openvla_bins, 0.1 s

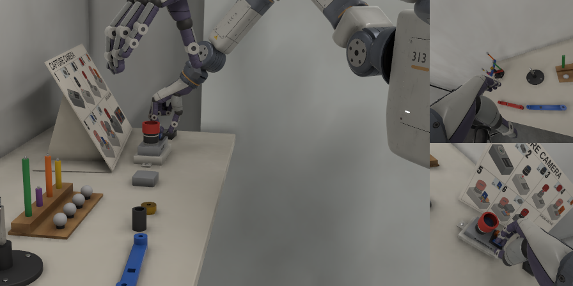R -131 -40 1501, -5 96 27, -99 -8 10, 11, tips 15 33 124, 23 59 125, 7 61 125, -10 40 66, -22 39 59. L -79 -110 754, -4 96 27, 90 -9 43, 96, tips 15 12 123, 21 -106 124, 4 -106 125, -13 -107 122, -28 -104 102. Camera 447, 4 -96 -27

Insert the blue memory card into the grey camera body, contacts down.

128 120 125 128 128 128 43 128 128 128 128 129 128 128 128 128 128 128 128 128 128 128 128 128 128 128 128 128 255 128 128 128 128 128 128 128 128 128 128 128 128 128 128 128
